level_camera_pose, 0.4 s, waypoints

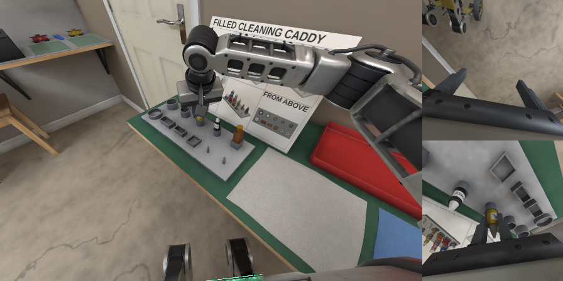R -38 284 376, -10 94 32, -96 0 -29, 22. L -437 209 117, 0 100 0, -100 0 -9, 110. Base. Head -5 48. Camera 344, 0 74 67, 100 0 0
R491571344490594532404500471022 L391552279500600500400500491110 B500500500 E500500

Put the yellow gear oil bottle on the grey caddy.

R491571344491594533404500472037
